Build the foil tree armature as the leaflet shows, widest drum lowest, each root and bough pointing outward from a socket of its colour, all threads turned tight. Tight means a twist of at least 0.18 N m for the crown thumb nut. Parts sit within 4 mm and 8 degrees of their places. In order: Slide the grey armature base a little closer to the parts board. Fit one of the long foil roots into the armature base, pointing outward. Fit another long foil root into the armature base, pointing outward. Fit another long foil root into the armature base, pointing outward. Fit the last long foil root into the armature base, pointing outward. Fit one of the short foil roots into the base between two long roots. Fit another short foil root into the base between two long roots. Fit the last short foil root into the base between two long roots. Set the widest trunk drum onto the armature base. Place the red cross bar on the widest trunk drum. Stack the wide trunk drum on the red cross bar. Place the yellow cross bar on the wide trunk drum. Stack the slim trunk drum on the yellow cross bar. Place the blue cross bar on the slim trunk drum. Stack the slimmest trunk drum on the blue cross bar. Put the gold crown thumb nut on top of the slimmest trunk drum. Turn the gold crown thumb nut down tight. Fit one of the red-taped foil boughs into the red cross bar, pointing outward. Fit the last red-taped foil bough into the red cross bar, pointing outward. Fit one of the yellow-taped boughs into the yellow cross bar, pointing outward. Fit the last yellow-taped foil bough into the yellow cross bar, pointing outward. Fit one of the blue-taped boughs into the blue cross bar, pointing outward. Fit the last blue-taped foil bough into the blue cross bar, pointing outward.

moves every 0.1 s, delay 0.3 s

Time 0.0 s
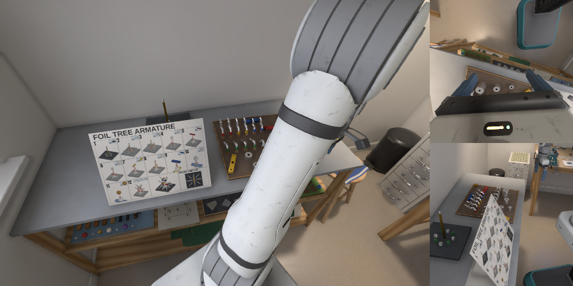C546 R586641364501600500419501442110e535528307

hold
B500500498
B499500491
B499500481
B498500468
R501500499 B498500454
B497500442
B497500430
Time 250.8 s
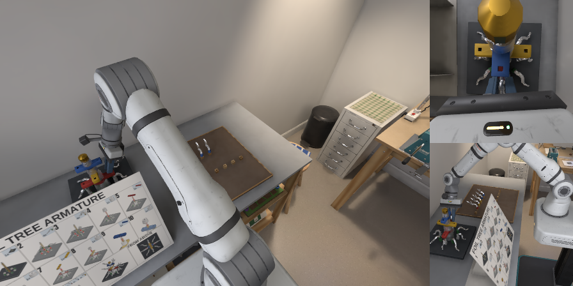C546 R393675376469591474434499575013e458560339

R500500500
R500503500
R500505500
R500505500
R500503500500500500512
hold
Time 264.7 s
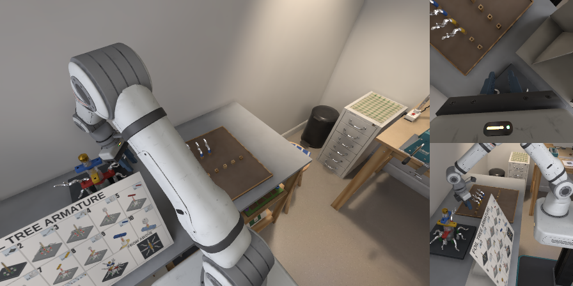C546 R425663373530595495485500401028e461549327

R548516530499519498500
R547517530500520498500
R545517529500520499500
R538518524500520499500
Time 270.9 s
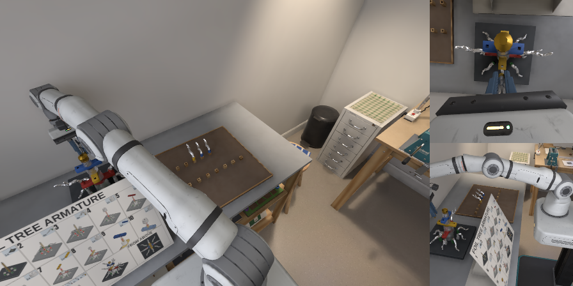C546 R374658381521595478427500432013e436591339

hold
hold
R504500496
R508501491
R509501490
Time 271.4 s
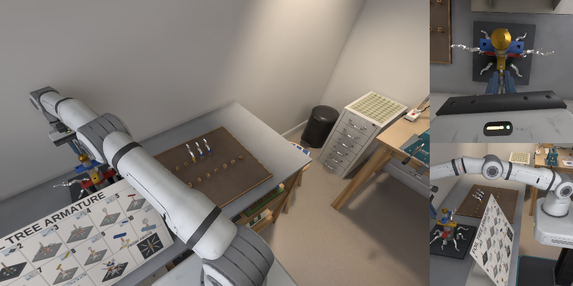C546 R374659381521595477427500432013e435593339

R508502491
R505503495
R503503497
R501503499
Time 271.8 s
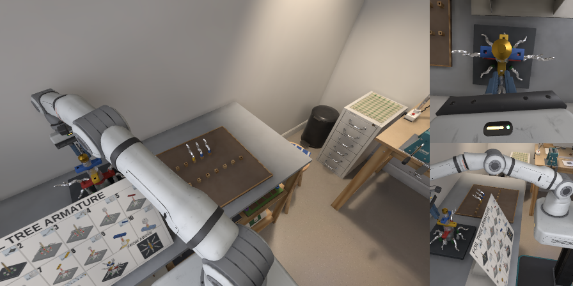C546 R376660379521595477427500432013e437586337

R501504500
R501505500
R501504500
R500504500
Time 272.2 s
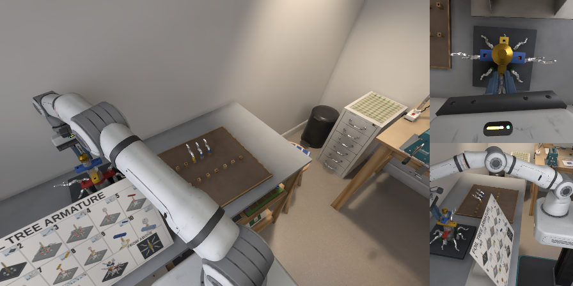C546 R378661377521595477427500432013e438583336

R500504500
R500503500
hold
R500499500501500500500
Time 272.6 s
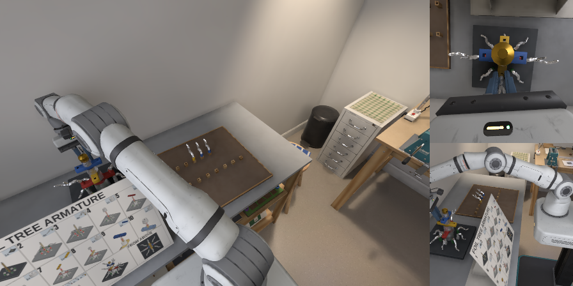C546 R378663377521595477427500432013e437584336

hold
hold
R500503500
R500505500
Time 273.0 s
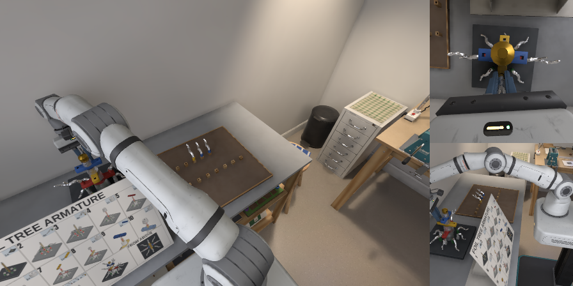C546 R378664377521595478427500432013e437584336

R500505499
R500503499500500500512
hold
R500501500
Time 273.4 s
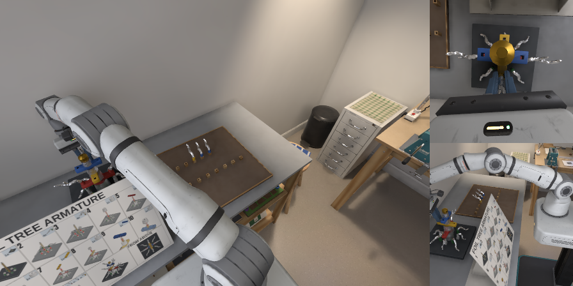C546 R378665377521595478427501432013e437585336

hold
R501498500
R500491501
R498483503
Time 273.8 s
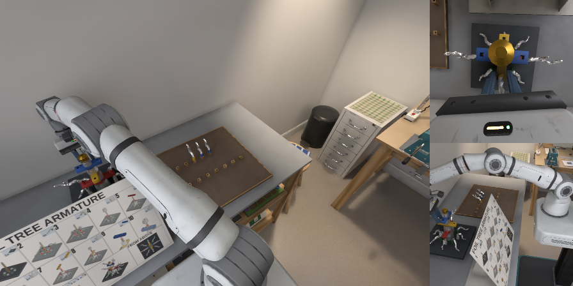C546 R377666377521595478427501432025e437585336

R497477504500500501500
R499475504500499502500
R506475508501499503500
R515478512501499503500
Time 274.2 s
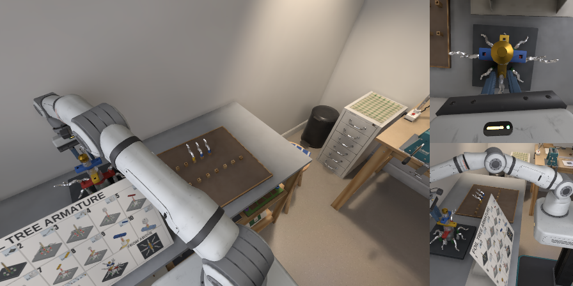C546 R377661378521595478427500432025e437584336

R528487518
R539496521499500500500
R548505522499500498500
R552510521498500497503
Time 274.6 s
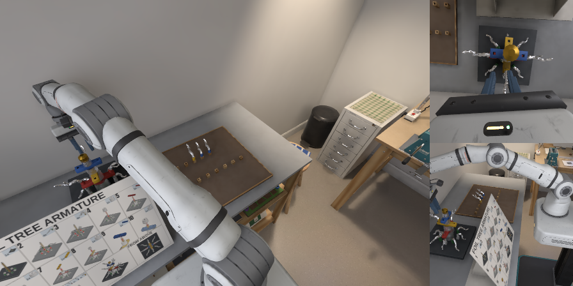C546 R379653381518596479428499431025e441579337

R554513519498500497500
R555514518498501497500
R555514517499501497500
R555515515498501497500
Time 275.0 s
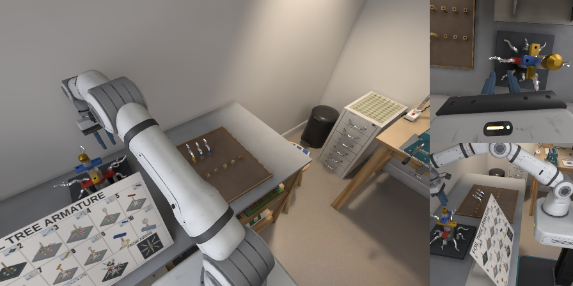C546 R400655391520595477428499431025e450571341

R555515513498500497500
R556515512498500497500
R556515510
R556515510499501499500
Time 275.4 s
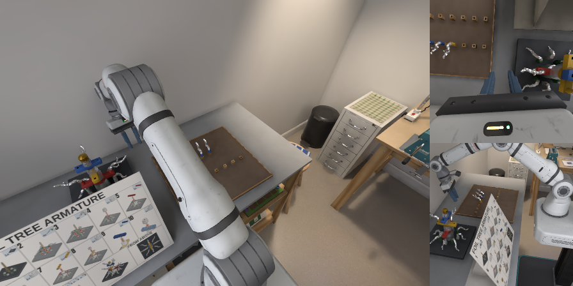C546 R419660397523594475427499432028e459566346

R557515509
R557515508499500499500
R556515506
R554517506
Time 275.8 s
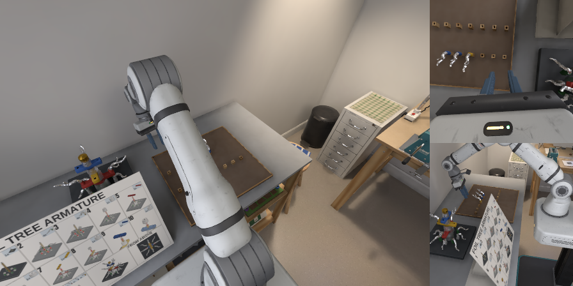C546 R444667402525593472426500432028e469563350

R548520506501499501500
R540522505
R524522503501499501500
R511520502
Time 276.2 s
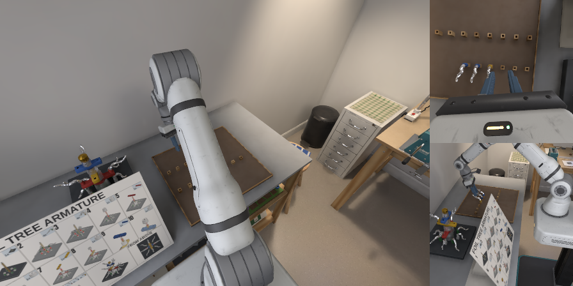C546 R467674405525593472426500432028e479561354

R502512501
R501505500
hold
hold
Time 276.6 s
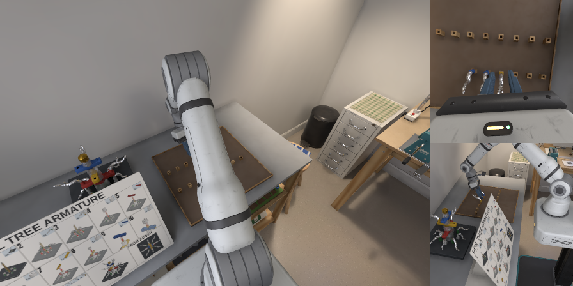C546 R475682406524593473427499431028e484563358

hold
R500505500
R501512500
R501518500
R501519500
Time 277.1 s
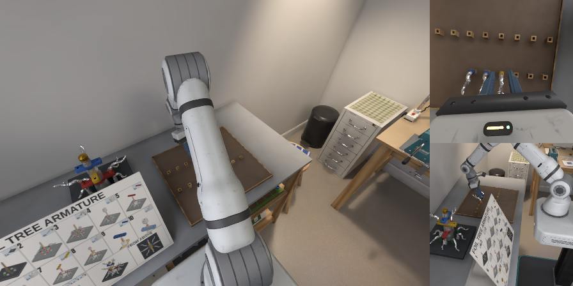C546 R476683406525593473427499431028e484564358

R500517499
R500513500
R500508500
R500505500
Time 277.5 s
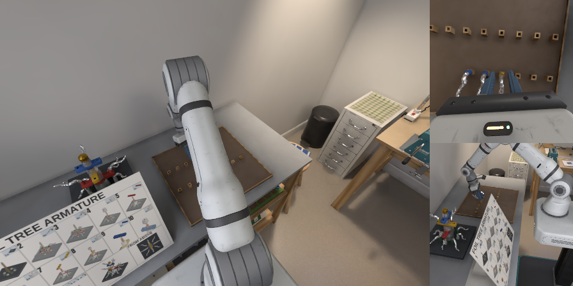C546 R476689406525593473427499431028e483568361

hold
hold
R500499500500500501484
hold
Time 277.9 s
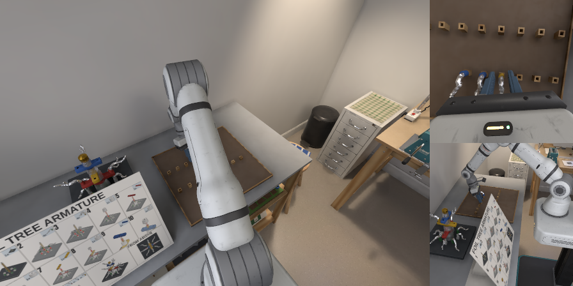C546 R476693406525593473427499431028e483570362

hold
hold
hold
hold
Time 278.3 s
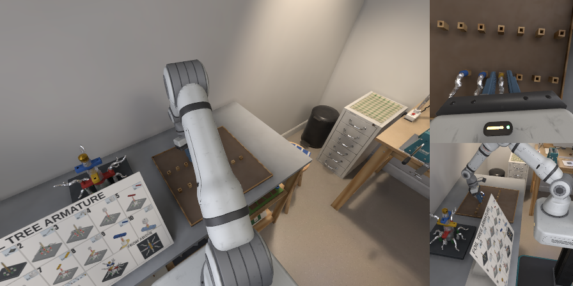C546 R476693406524593473427499431019e483570362

R500497500
R500494500
R500490500
R500488500
R500484500
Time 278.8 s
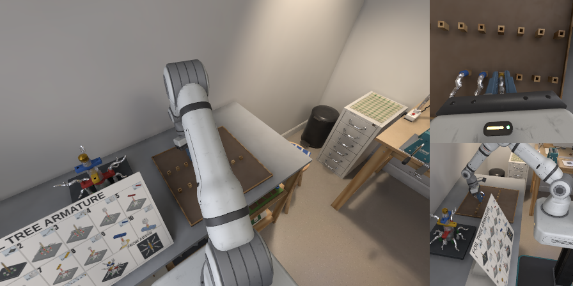C546 R476693406524593473427499431013e483570362

R500482500500498500500
R498485499500491500500
R494490496500482501500
R487491492499474502500
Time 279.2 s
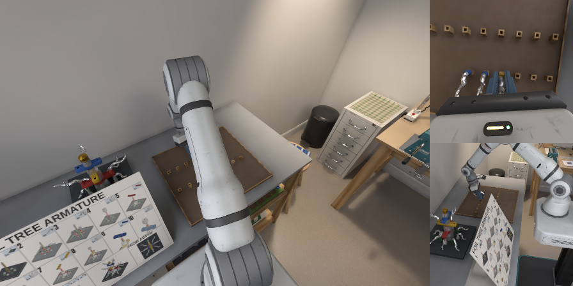C546 R476688406524593473427499431013e484567360

R480489489499470502500
R475489486499468502500
R472489483499468503500
R470489482499468503500
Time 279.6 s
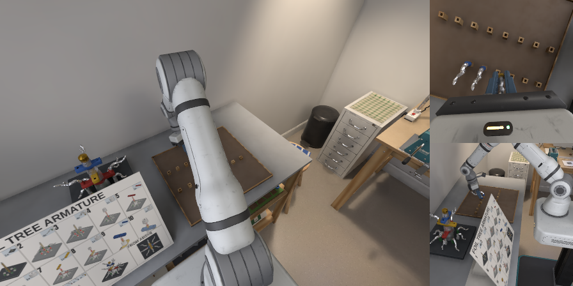C546 R473683405528594478444498417013e482563356

R468489481499468502500
R466489480499467502500
R466489480499467503500
R466489480499468503500
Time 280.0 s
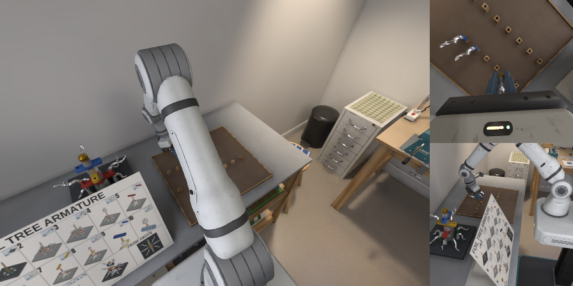C546 R462679399532594491485495401013e475556347

R466489479499468502500
R465489479499468502500
R465489479499468503500
R465489480499468503500
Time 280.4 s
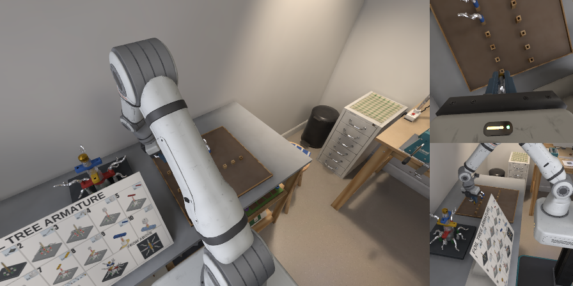C546 R447674389530595505536494407013e469551337

R465489479500468502500
R464489479500468502500
R465489478500468502500
R465489479500467502500
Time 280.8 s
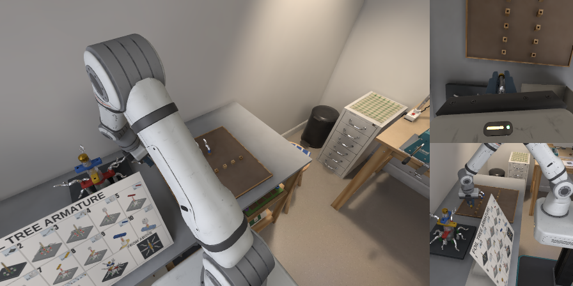C546 R433670381522596516574495432013e466546328

R465489479500467502500
R465490479500468503500
R466490479500468503500
R467490479500468502500
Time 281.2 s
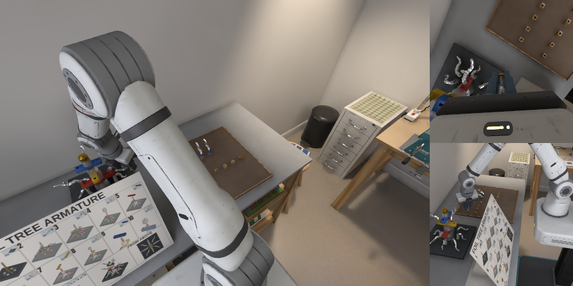C546 R420666373512596524594496466013e464542319

R468490480501468502500
R470491481501467502500
R473493483502468502500
R478495488502469502500
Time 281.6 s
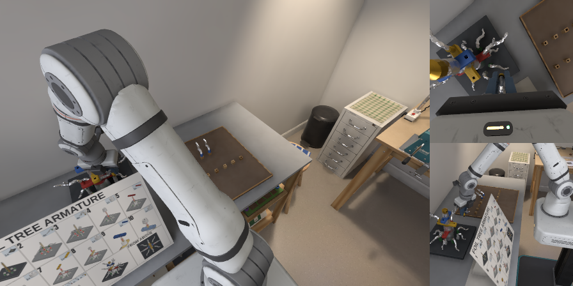C546 R406662365498596526599499511013e463540313

R483497492502473501500
R488500499501481501500
R491504503501489501500
hold
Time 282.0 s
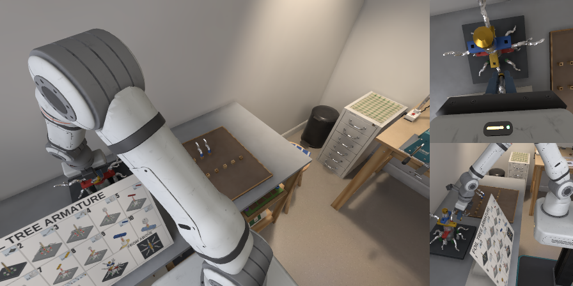C546 R395659357483596524582500557013e463539309

R499502501500498500500
hold
hold
hold
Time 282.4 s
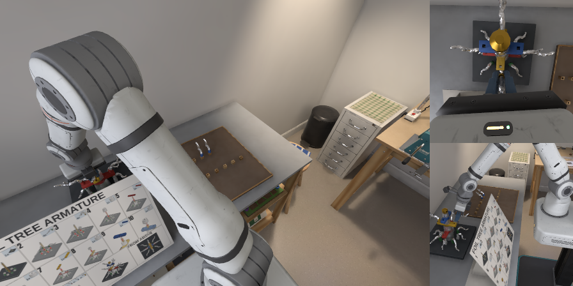C546 R392660358479595523573500568013e462540310

R496500504
R492501508
R490502509501499500500
R492502507
R495501504
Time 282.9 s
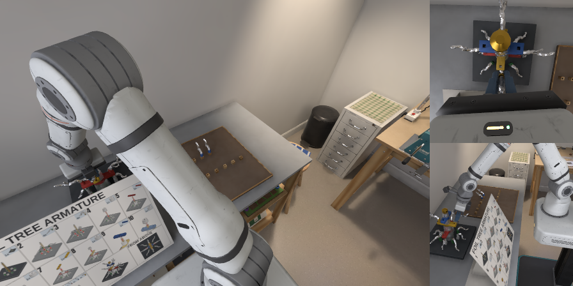C546 R391660358479595523573500568013e462540310

R498501503
R499502501
R500503500
R500505500
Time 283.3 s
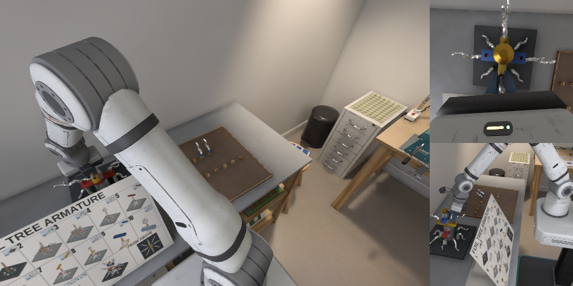C546 R388660361479595523572499569013e459542312

R500505500
R500505500
R500504500
hold
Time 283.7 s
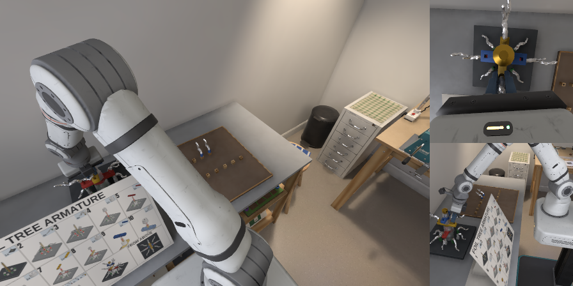C546 R387661361479595523572499569013e459543313

R500501500
hold
hold
R501502500
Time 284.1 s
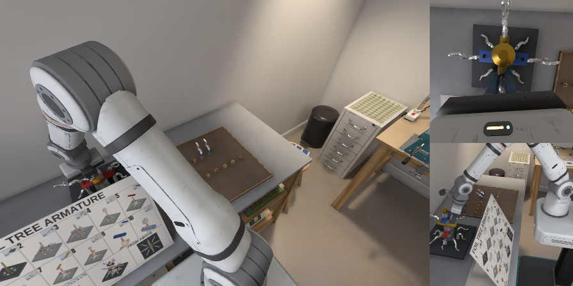C546 R387663362479595523572499569013e458544313

R501504500
R500505500
R500504500500500500512
hold
hold
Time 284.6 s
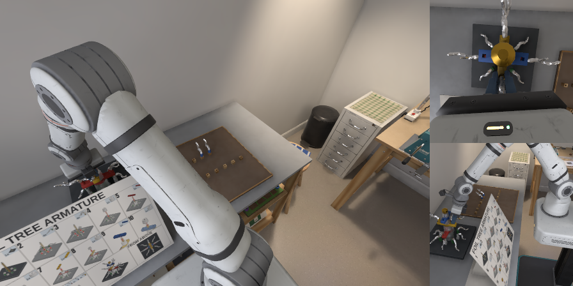C546 R388664362479595523573499569013e457544313

hold
R500498500
R501492499
R502484497
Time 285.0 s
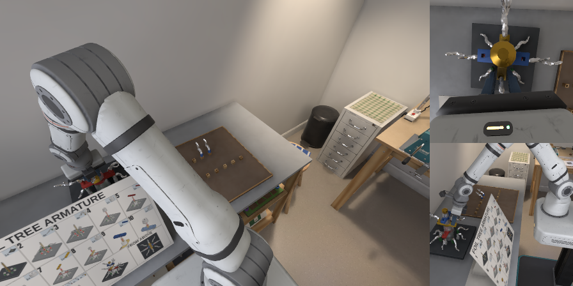C546 R387665362479595523573499569025e457544314

R504479497499504500500
R505479498498509500500
R509478502497517500500
R514478505497524499500
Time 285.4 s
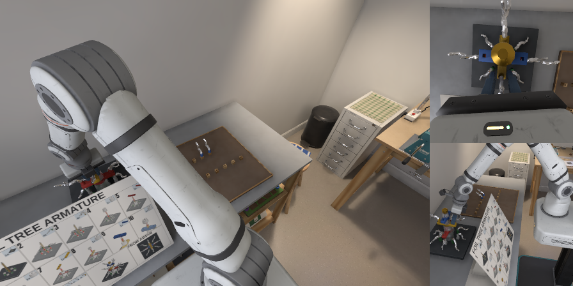C546 R388662361479595523572499569025e459543313

R522481510497529498500
R528488514497530498500
R532496519498531497500
R535501521498531497500
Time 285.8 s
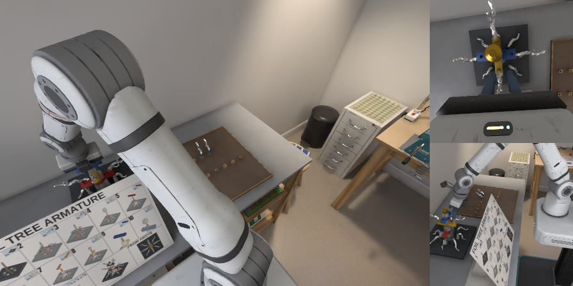C546 R391654362484596524585502552025e463539310

R537506522499531496500
R539508522499531496500
R540509521499531496500
R540508521500531496503
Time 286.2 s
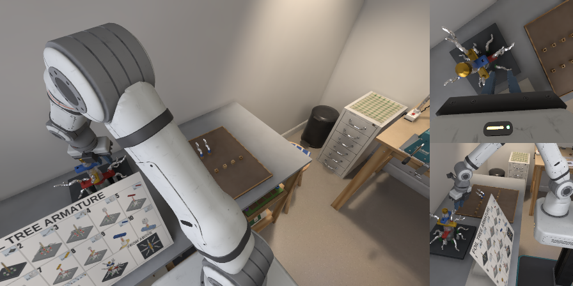C546 R404651369497597524599500512025e466538312

R541509521500531496500
R541510521500531496500
R541511521500531496500
R541510521501531495500
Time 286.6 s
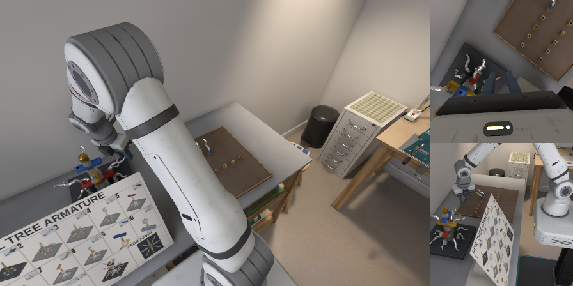C546 R420654377512597521595495469028e468539318

R541510520501531495500
R540510520501531495500
R540511520501531495500
R540511520502531495500
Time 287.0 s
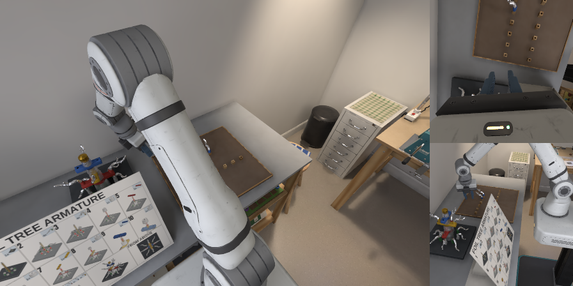C546 R436659386525596513572490432028e470542326

R540512520502531495500
R540511519502530495500
R539511519502530495500
R538512519502531495500
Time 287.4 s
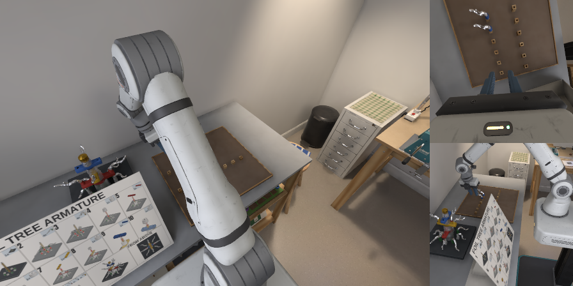C546 R450662393533594503541488410028e473547336

R537513519502531495500
R535514518502530495500
R532515517503530495500
R528517515503530495500
